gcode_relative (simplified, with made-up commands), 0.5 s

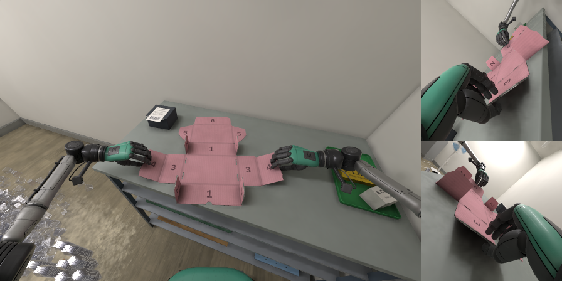R 473 -256 39, 24 54 -81, 6 82 57, 15, tips 15 32 125, 21 63 125, 4 62 125, -12 62 122, -28 65 109. L 489 264 38, 22 -56 -80, -2 82 -58, 16, tips 15 -32 124, 21 -63 125, 4 -62 126, -12 -63 122, -28 -64 109. Base. Head 0 40. Camera 117 0 533, 71 0 -70, 1 -100 0

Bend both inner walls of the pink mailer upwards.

T1 G91 G1 X0.0 Y0.0 Z0.0 A0.0 B0.0 C0.0 S0.0
T1 M100 (thumb) 0.2 8.0 0.1
T1 M100 (index) 0.0 -8.8 0.1
T1 M100 (middle) 0.0 -8.9 0.2
T1 M100 (ring) 0.0 -8.9 0.1
T1 M100 (little) -0.8 -8.6 0.0
T2 G91 G1 X0.0 Y0.0 Z0.0 A0.0 B0.0 C0.0 S0.0
T2 M100 (thumb) 0.2 -7.8 0.1
T2 M100 (index) 0.0 8.8 0.1
T2 M100 (middle) 0.0 9.6 0.8
T2 M100 (ring) 0.0 8.9 0.1
T2 M100 (little) -0.1 9.5 0.1
